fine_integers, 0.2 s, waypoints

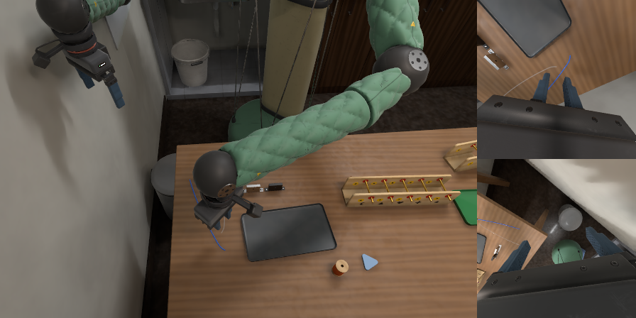R 887 -13 1069, 0 0 -100, 0 -100 0, 110. L 921 385 899, -1 -1 -100, 100 -6 -1, 27. Camera 1135 594 1557, -47 -35 -81, -60 80 1
88721,-1255,106914,31385,-5,-27,11000,92098,38529,89880,-22866,-21495,198,2700

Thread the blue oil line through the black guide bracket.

88725,-1206,106900,31399,-3,-13,11000,94122,36914,85652,-24980,-18984,77,2700
